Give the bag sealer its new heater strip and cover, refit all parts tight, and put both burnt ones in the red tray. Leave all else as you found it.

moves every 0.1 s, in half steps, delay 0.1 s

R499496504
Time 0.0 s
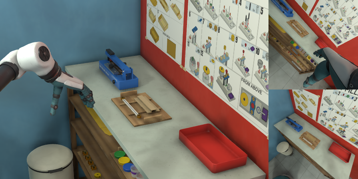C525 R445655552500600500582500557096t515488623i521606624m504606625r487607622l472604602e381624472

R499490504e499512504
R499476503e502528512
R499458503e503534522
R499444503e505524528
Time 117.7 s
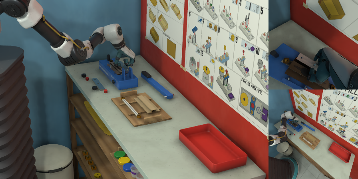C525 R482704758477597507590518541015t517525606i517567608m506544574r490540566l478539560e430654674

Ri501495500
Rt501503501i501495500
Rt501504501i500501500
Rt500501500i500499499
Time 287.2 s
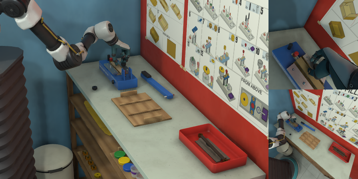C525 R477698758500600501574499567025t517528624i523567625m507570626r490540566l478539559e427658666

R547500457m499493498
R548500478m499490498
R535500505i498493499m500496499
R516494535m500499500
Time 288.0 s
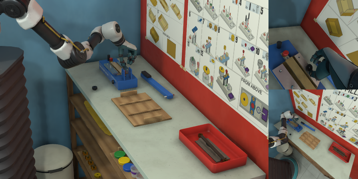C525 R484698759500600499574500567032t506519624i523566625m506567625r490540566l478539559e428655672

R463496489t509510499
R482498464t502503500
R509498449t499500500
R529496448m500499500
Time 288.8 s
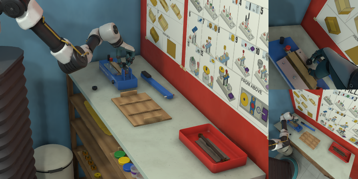C525 R486698752500600500574500567024t515527624i524568626m506566625r490540566l478539559e433656663

R486496549i500499500m500501500
R467496548
R450496535t503502500i500501500
R447496517t510506500
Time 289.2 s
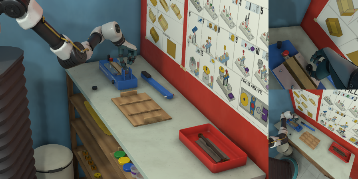C525 R484698759500600499574500567032t506520624i524566625m506566625r490540566l478539559e428655672

R463496489t509509500
R484498463t502503500
R511498450t499500500
R529496448
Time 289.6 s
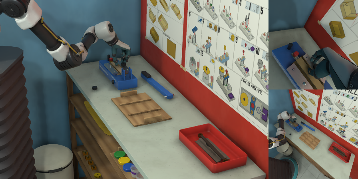C525 R478698758500600501574499567026t517528624i524567625m507570626r490540566l478539559e427658666

R543500459
R545498477m499492498
R532498508i498493499
R513496534m500500501
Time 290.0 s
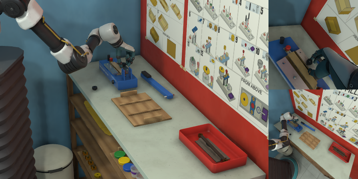C525 R486698752500600500574500567025t515527624i524568625m506566625r490540566l478539559e433656663

R484496549i500499500m500501501
R467496547
R452496534
R449496519t509506500
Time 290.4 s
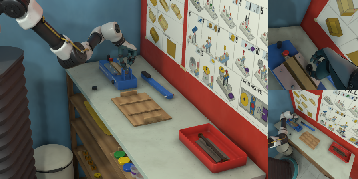C525 R484698759500600500574500567032t507520625i524566625m506567626r490540566l478539559e428655672

R463496491t509509499
R482498464t503503500
R509496449t499500500
R529496448
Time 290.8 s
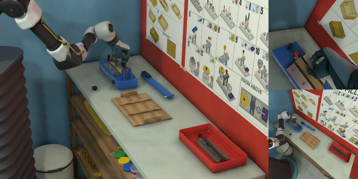C525 R478698758500600501574499567025t517528624i524566625m507570627r490540566l478539559e427658666

R545498458m499494498
R547500476m499490497
R537498503i497494499
R514496531m500499500
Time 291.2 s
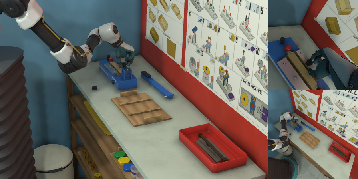C525 R486699752500600500574500567025t515527624i524568626m506566625r490540566l478539559e433656663

R486494549m500501500
R465496549
R450496535
R445496520t510505500m500501500
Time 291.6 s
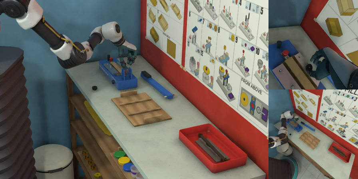C525 R484698759500600499574500567030t505521624i523566625m506566625r490540566l478539559e428655672

R460494492t513509500i501500500
R483498466t504504500
R511498448t500501500
R532496450t498499500
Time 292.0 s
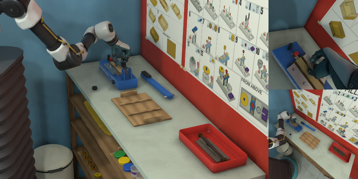C525 R477698758500600501574499567025t517528624i524566625m507570626r490540566l478539559e427658667

R547498457m499494499
R548498474m499490498
R533498485i497494499m500496499
Rm500500499
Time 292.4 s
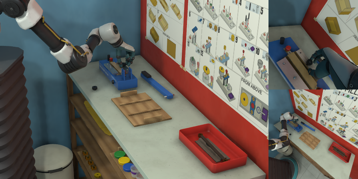C525 R486698752500600500574500567024t515527624i524567626m506566625r490540566l478539559e433656662

Rm500501500
hold
R498496501i500501500m500501501
R495496504t500498500i501502500m500502500
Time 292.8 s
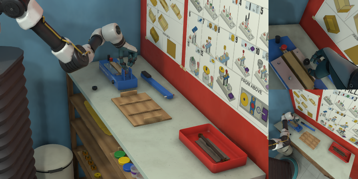C525 R486698752500600500574500567024t515527624i523566625m506566625r490540566l478539559e433656662

R487496513m500502500
R477496520i500501500
R474496523
R479496519
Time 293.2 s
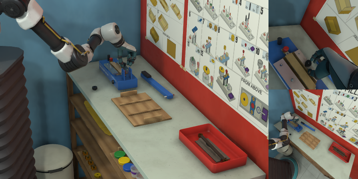C525 R484698755500600500574500567028t515525624i524568625m506568625r490540566l478539559e430657666

R489496510
hold
hold
hold
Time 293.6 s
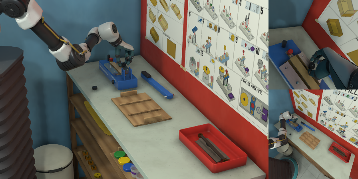C525 R482698757500600500574500567028t515525624i523568625m506568625r490540566l478539559e429657667

R497496499
hold
Rt500505500i500495500m500495500
hold
Rt500505500i500495500m500495500
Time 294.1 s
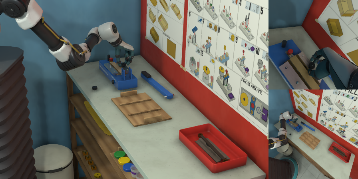C525 R482698757500600500574500567023t515527624i524566626m506566625r490540566l478539559e429657667

Rt500499500i500495500m500495500
Rt500499500i500495500m500499500
Rt500502500i500499500
Rt501515496i499495498m500494497r500500499l501500499
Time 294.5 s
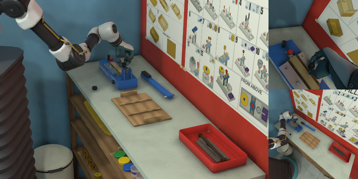C525 R482698757500600500574500567019t515528625i524561626m506563625r490540566l478539559e429657667

Rt502525491i498490496m499489495r500500497l501500497
Rt502522493i499491497m499490496
Rt502523492i498489496m499489495r500500497l501500497
Rr500500497
Rr500500497l500500498
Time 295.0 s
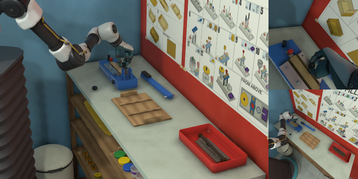C525 R482698757500600500574500567015t515531624i524560625m506562625r490540562l479539556e429657667

Rr500500497l500500498
hold
Rr500501497l500501498
R499494498
R501494497
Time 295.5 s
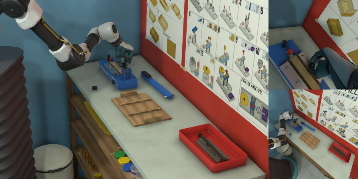C525 R482698757500600500574500567015t515531624i523560625m505562625r491540558l479540553e429657667

Rm500490496r499501499l500501499
Rt502526490i498488495m500488495
Rt502529488i498486495m500487495r500501499l500501499
Rt503532486i498485494m500486494r500501499
R499494498499504498500r500502499
R499494498500528500500
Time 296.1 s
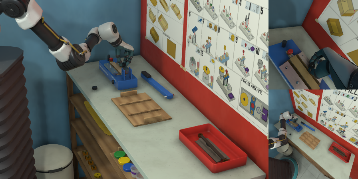C525 R482698757500600500575500567015t516531624i525560625m506562625r490542556l478542551e429657667

R499494498500556500500
R499494498500574500500
R499494498499580498500
R501494497499580498500t507531486m499485492
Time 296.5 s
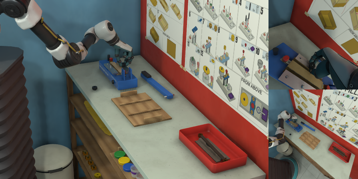C525 R482698757499600500594500533013t510532623i525558625m507562625r490543556l478542551e423656676

R503494495499578498500
R503494495499552498500t513531487m499483492
R502492493499526498500
Rt515531486
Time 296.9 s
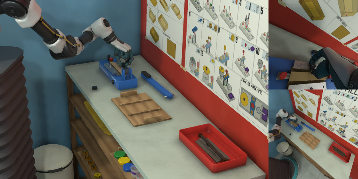C525 R482698757500600500600500498013t507532623i525557624m508563625r490543556l478542551e419652685

hold
R500494494t516532486i496488495m497483492
Rt509517495i498494498m498491497
Rt499500500i500499500m501500500
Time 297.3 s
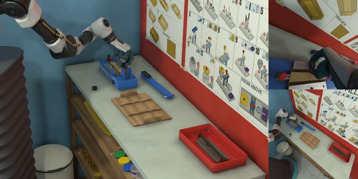C525 R482698757501600500600499498013t509532623i525558625m506563625r490543556l478542551e419652685

Rt499498500i500502500m501502500
Rt500496500i500504500m501504500
Rt502492500i500510500m500509500r500499502l500499501
Rt505492500i499511500m499506500r500497503l500499503
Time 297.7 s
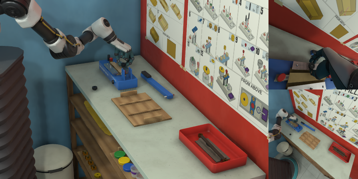C525 R483698756501600500600499497024t508526624i526563625m508568625r490543556l478541551e420651685

Rt505496500i499508500r500499505l500499503
Rt504500500i499503500r500499503l501499505
Rr500500502l500500503
Rt502501500i499500500r500500502l500500503
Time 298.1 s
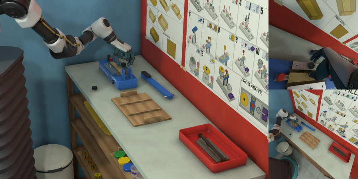C525 R482698757501600500600499497033t514522624i525571625m507571625r490541561l478540556e419651685

Rr500500502
Rr500500502
Rr500500502l501500501
Rr500500502
Rr500500502
Rl500499501
Rr500499501
hold
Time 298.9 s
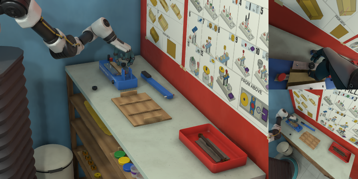C525 R482698757501600500600499497033t515523624i524571625m507571625r490540566l478539559e419651685

hold
R494482496t500499500i500501500m499501500
R491470492500498500500
R484464484500490500500m500501500
R479472473500482500500
R469482464500474500500
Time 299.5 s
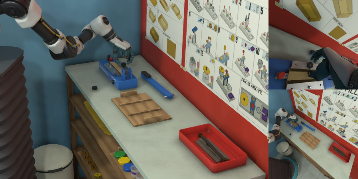C525 R481694755500600500600500501035t515522624i524572625m506572625r490540566l478539559e420654681

R463490457500468500500
R457496451498464501500
R454496448498460501500
R450496445500458500500
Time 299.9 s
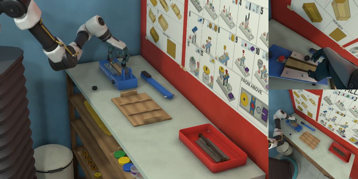C525 R474693747501600500598500521035t515522624i524572625m507572625r490540566l478539559e421662666

R450496443500458500500
R448498443501458502500
R450498445501458502500
R454500448500460500500
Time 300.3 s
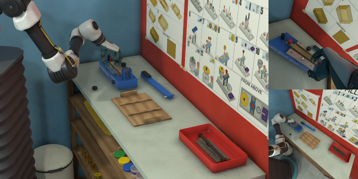C525 R465693737501600500589499546035t515522624i524572625m507572625r490540566l478539559e424665647

R457500451500462500500
R455510453498462501500
R455520453498460501500
R461530458498460501500
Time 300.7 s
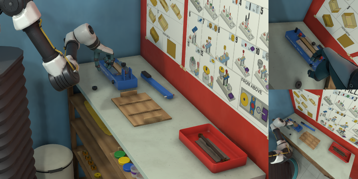C525 R457694728501600500574499567035t515522624i524572625m507572625r490540566l478539559e428664631

R465536463501462502500
R468538466501464502500
R471540469501466502500
R478538478500474500500
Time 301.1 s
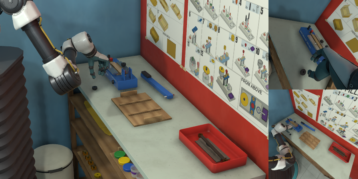C525 R451701721500600500556500583035t515522624i524572625m507572625r490540566l478539559e430660619

R485538486500484500500
R492526494
hold
hold
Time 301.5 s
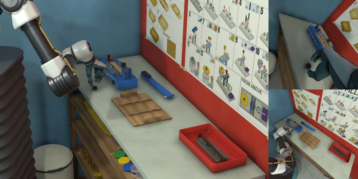C525 R448707718500600500547500588035t515522624i524572625m507572625r490540566l478539559e429661616

R498498501
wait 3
R499498504
hold
hold
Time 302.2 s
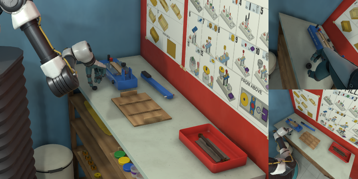C525 R449707718500600500547500588035t515522624i524572625m507572625r490540566l478539559e429661616

hold
R496510501
R498522501500498500500
R498530501
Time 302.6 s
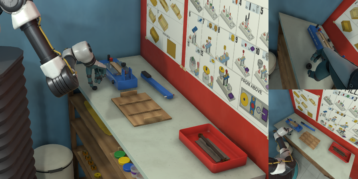C525 R448710718500600500547500588035t515522624i524572625m507572625r490540566l478539559e427662617

R499528503
R498518501
hold
hold
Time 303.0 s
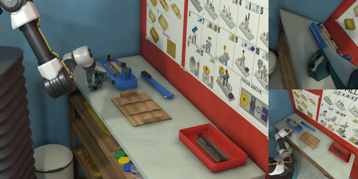C525 R449714718500600500546500589035t515522624i524572625m507572625r490540566l478539559e425663617

hold
Rt500504500i500497500m500495500
hold
Rt500504501i500497501m500495500
Rt500503501i500497501m500495500
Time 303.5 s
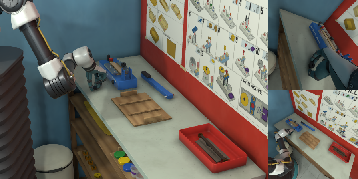C525 R449714718500600500546500589027t515525624i524569625m507567625r490540566l478539559e425663617

Rt500503500i500496500m500495500
Rt500505500i500494500m500495500
Rt500505500i500494500m500495500
Rt500499500i500494500m499500500
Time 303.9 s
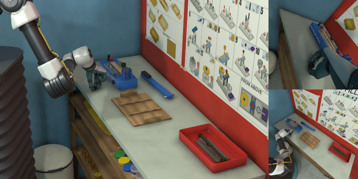C525 R449714718500600500546500589019t515528625i524563626m507562626r490540566l478539559e425663617

Rt500502499i500498499m500498499
Rt501509498i499497499m500496498
Rt501514497i499496499m500494498r500500497l501500497
Rt501512497i499496499m500495498
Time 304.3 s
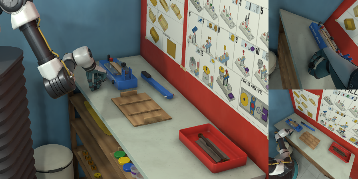C525 R449714718500600500546500589018t515529625i524562626m506562625r490540565l479539559e425663617

Rt501511497i499495498m499494498r500500497
Rr500500497l501501498
Rl501501498
Rr500500497l500500498
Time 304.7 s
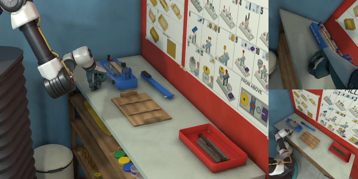C525 R449714718500600500546500589017t515530624i524562625m506562625r490540561l479540555e425663617

Rr500500497l500500498
hold
R499488503r500501498l500501498
R499468503
R499448504500502500500
